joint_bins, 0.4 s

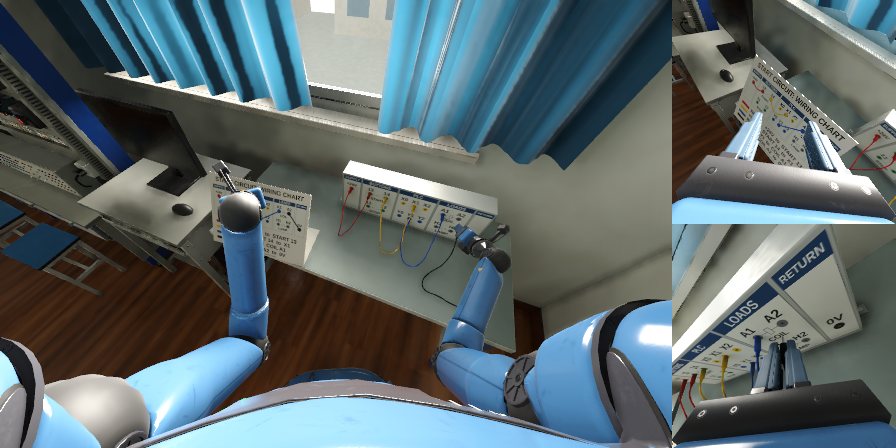R joints 39 9 90 -143 50 -9, 597 -496 147, 86 -9 -49, -37 -79 -50, 11. L joints -9 16 134 156 98 14, 574 225 382, 77 28 -57, 34 -94 0, 60. Torso joints 708. Base. Camera 105 -4 847, 61 -3 -79, -5 -100 0

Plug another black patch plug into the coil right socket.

127 132 122 128 126 128 0 128 128 128 128 128 128 162 128 128 128 128
